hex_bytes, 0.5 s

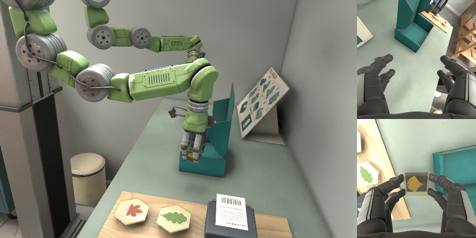R 78 434 713, 1 100 -1, 31 1 95, 46, tips 18 -31 146, 18 31 146, -18 31 146, -18 -31 146. L 96 353 1202, 2 64 -77, -90 -33 -29, 99, tips 19 58 147, 18 -58 147, -18 -58 147, -18 57 147. Base. Camera 1381, 3 41 91, 100 -7 0

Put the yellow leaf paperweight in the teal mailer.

92DD928877F97E06B3C098008008008008008008008008008008008007FD7FB7FF800800800351800800800800800800800800800800800800800800800
